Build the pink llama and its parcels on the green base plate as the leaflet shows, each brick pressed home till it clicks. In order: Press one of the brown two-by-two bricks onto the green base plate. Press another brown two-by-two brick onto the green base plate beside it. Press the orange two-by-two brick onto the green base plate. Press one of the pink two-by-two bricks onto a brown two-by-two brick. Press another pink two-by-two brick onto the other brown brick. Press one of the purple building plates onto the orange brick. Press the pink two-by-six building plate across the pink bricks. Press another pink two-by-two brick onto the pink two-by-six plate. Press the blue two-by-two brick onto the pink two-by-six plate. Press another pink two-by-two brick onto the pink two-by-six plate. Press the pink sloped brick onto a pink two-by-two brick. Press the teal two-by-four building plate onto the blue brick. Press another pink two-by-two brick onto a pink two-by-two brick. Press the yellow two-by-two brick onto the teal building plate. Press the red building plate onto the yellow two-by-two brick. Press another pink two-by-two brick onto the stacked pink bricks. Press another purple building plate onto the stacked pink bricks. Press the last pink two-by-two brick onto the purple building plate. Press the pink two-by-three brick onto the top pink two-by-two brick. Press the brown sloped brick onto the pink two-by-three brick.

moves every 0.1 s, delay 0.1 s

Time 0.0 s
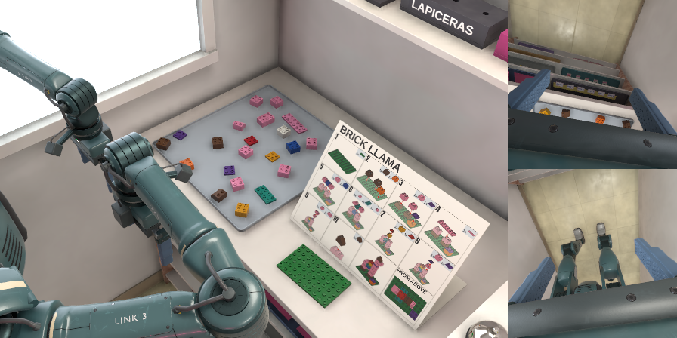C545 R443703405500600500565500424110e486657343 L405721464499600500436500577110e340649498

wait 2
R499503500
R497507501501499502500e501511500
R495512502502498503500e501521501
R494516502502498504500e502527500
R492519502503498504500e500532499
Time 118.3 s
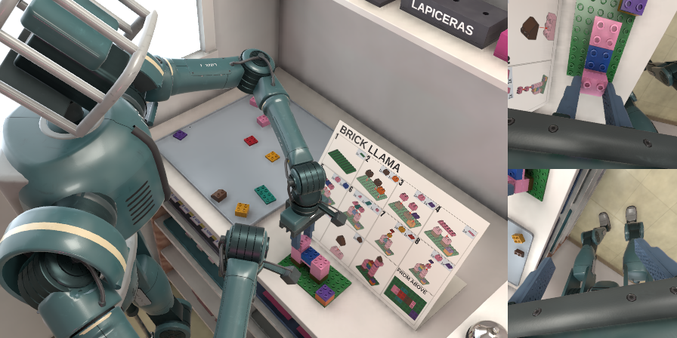C545 R485731400494596527492527404110e471704316 L519761447499600501426500433030e492685514

hold
L500503500
L499505500
L499504501
hold
hold
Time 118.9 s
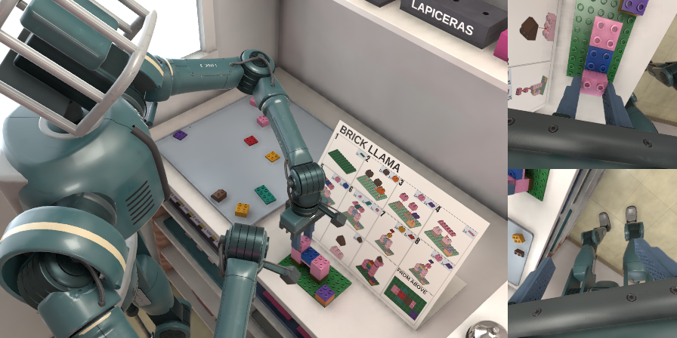C545 R485731400494596527492527404110e471704316 L519762447499600501426500433030e492686514

L499501500
L499499500
L499498500
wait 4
L501502500
L501504500
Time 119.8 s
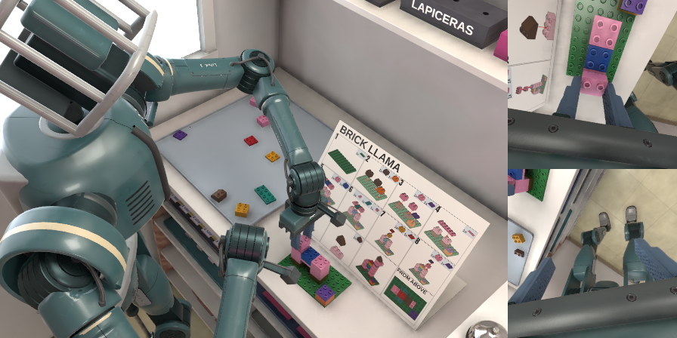C545 R485731400494596527492527404110e471704316 L518761447499600501426500433030e492685514

hold
hold
L500501500
L500499500
hold
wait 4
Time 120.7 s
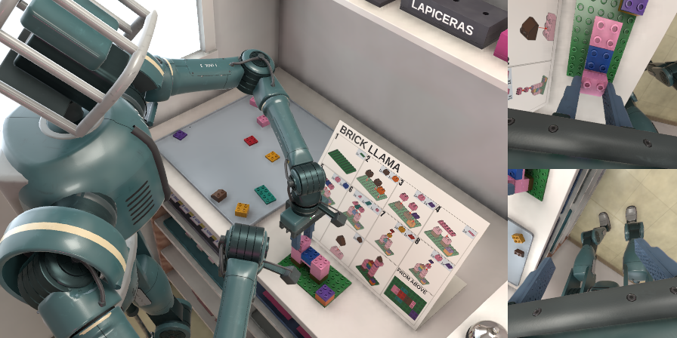C545 R485731400494596527492527404110e471704316 L519761447499600501426500433030e492686513

L499499500
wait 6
L500502500
L500505500
L500507500
L499508500
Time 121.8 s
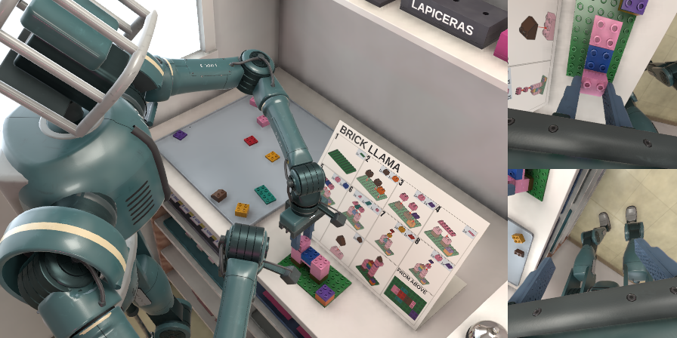C545 R485731400494596527492527404110e471704316 L519762447499600501426500433030e492686513

L499511501
L499512501
L499510501
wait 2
L499505501
L499501501500500500512
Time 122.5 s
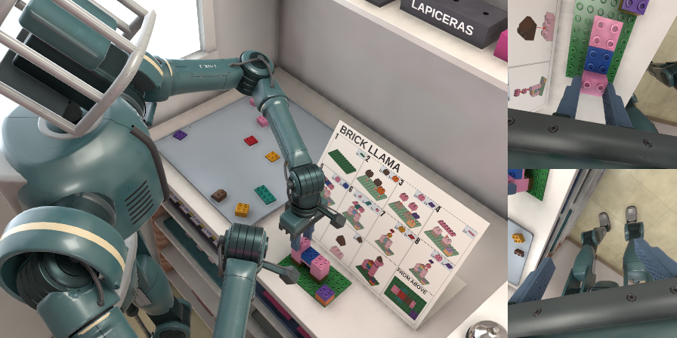C545 R485731400494596527492527404110e471704316 L519763447499600501426500433030e492686513

L499500501
hold
hold
L500498500
L500491500
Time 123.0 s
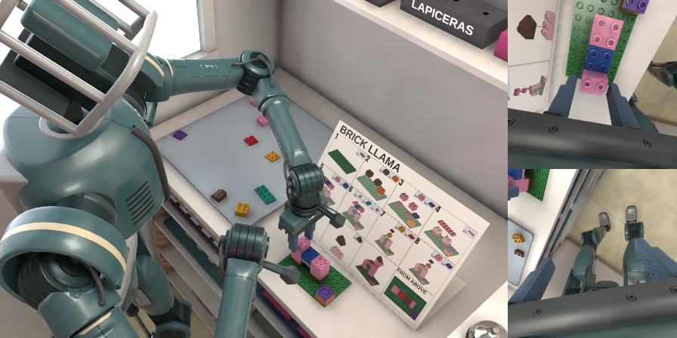C545 R485731400494596527492527404110e471704316 L518763447499600501426500433042e492686514

L500483502500499500500
L496477511500496500500
L492477521500493500531
L490486527500488500500
L490497527500483500500
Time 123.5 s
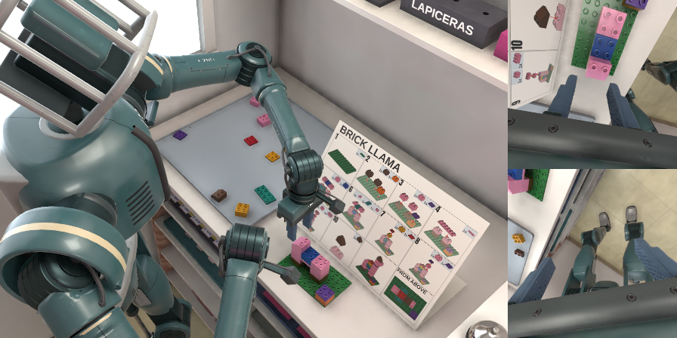C545 R485731399494596527492527404110e471704316 L517754451500600501429500429047e490682519

L491504526500480500500
L491506525500480500500
L491507525500481500500e483497519
L491508525500480500500
L491507525500480500500
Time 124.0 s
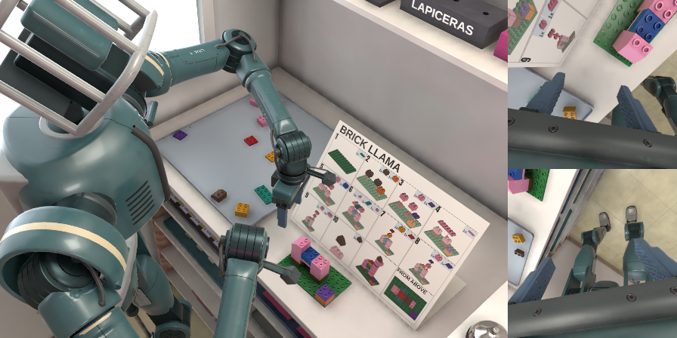C545 R485731400494596527492527404110e471704316 L512755465500600500456500410073e480681530

L491507525500481500500
L491507525500481500500
L491508525500480500500
L491508525500480500500
L491508525500480500500
